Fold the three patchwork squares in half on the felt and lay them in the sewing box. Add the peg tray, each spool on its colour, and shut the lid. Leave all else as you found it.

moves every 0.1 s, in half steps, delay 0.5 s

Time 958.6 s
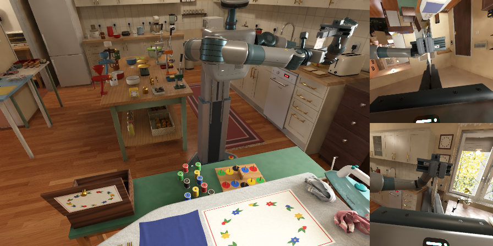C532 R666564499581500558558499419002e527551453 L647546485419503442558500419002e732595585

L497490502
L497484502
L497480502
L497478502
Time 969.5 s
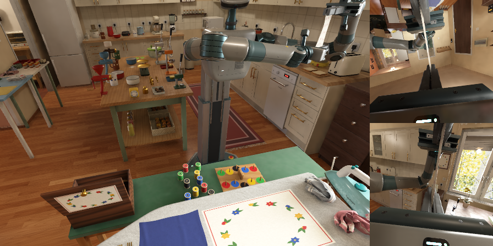C532 R666562499581502559559500419002e527548454 L646524484419503442558500419002e732584572

hold
hold
hold
R496510500502502496507
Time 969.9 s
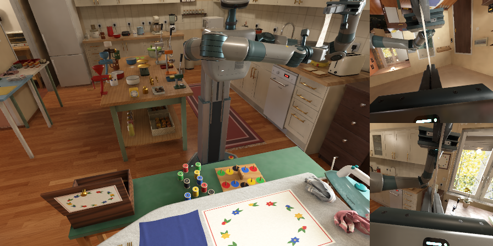C532 R666562499581502559559500419002e527548454 L646522485419502442558500419002e732584571

hold
R496508500
hold
hold
hold
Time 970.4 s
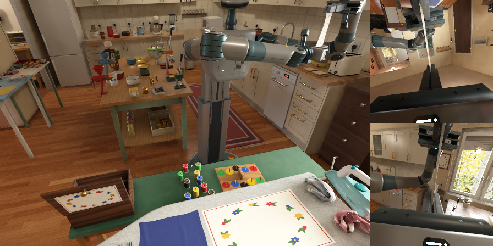C532 R666562499581502559559500419002e527548454 L646522485419502442558500419002e732583570

hold
L497492502
L497488502
L497486502
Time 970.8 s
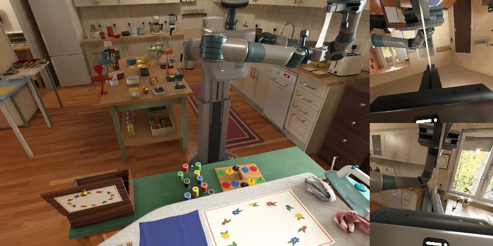C532 R666563499581501558558499419002e526549454 L646521485419502442558500419002e732583570

L497486502
L497486502
L498486504e501486502
hold
L498490504
hold
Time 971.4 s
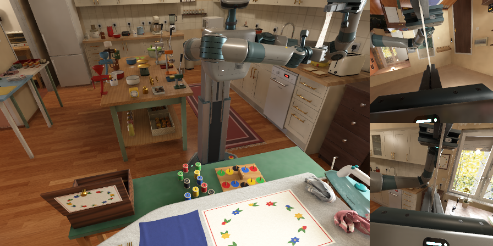C532 R666563499581501558558499419002e526549454 L646521485419503442558500419002e732583570

hold
hold
hold
L495490503
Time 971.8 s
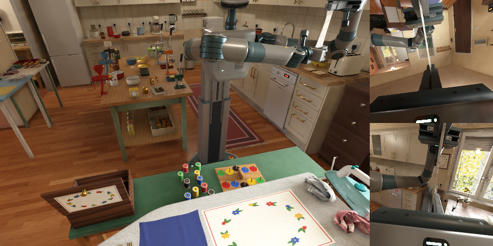C532 R666563499581501558558499419002e526549454 L646519485419503442558500419002e732581570

L496488505
L495486503
L497486502
L497486502
L498486504
L498488504
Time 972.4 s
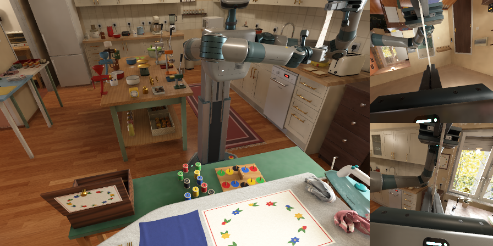C532 R666563499581501558558499419002e526549454 L646519484419503442558500419002e732581570

hold
hold
hold
hold
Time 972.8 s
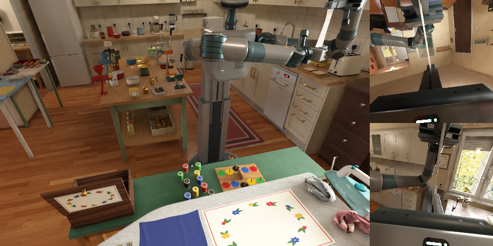C532 R666563499581501558558499419002e526548454 L646518484419503442558500419002e732580569

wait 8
L497498502
L498502504
L498506504
L498508504
L497510502
L497512502
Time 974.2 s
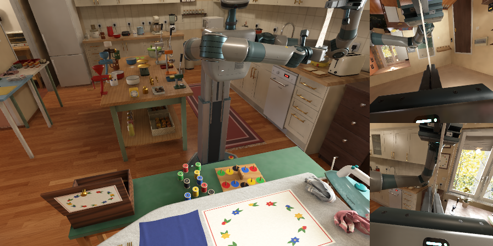C532 R666563499581502558558499419002e527548454 L646517485419503442558500419002e732580569

L497512502
L495512503
hold
L495504503
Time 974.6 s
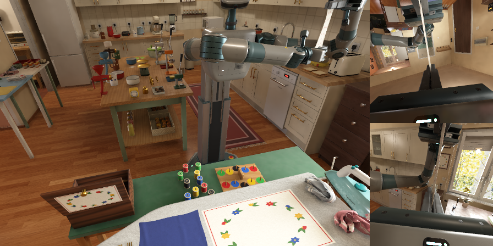C532 R666563499581501558558500419002e527549454 L646518485419502442558500419002e732580570

hold
hold
hold
R497498502500500500513
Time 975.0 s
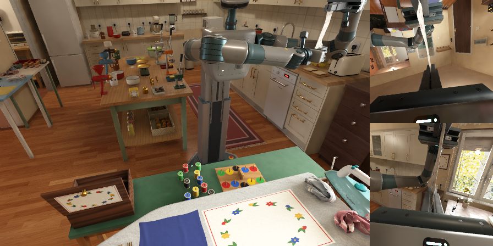C532 R666564499581500558558500419002e526550453 L646521485419502442558500419002e732581571

hold
hold
hold
R497498502500500500525
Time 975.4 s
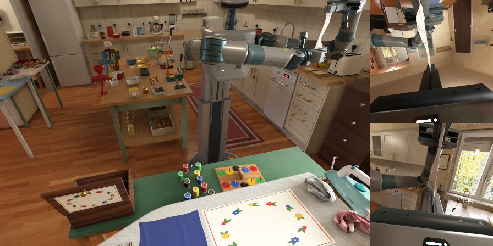C532 R666564499582500558558500418002e526551453 L646521485419503442558500419002e732582572

hold
L497498502
hold
R494498502499500498522
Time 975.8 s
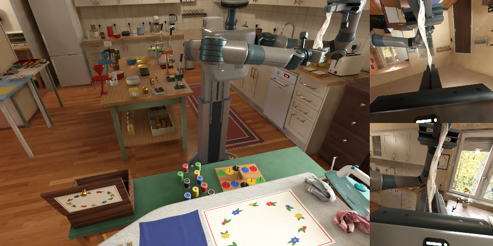C532 R666564499582500558558500418015e526551453 L646521485419503442558500419002e732582572

R493498500
R488498496500500500523
R484498494
R477498491500500500514
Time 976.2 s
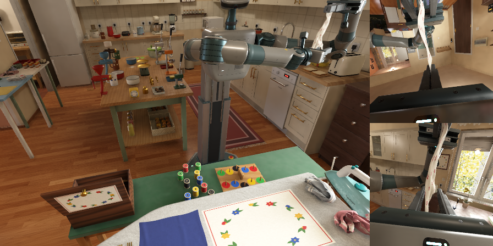C532 R666564499582500558558500418040e526551453 L646521485419503442558500419002e732582572

R476498489
R474498488500500500509 L497500502500498500500
R474498488 L498502501500496500500
R471498488500498500507 L502506499500492500500
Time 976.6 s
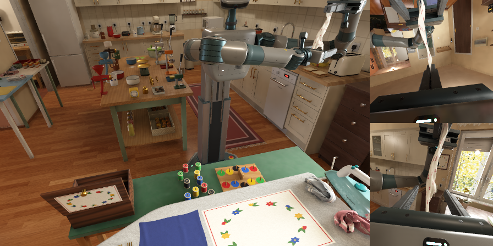C532 R665564499582500558558500418085e526551453 L646521485419503442558500419002e732582572

R470500486 L505512497500488500500e504488533
R467500485500500500505 L507518493499484498500
R467502485 L509522492499478498500e509474566
R469500489499500498504 L509520492499478498500e507462567
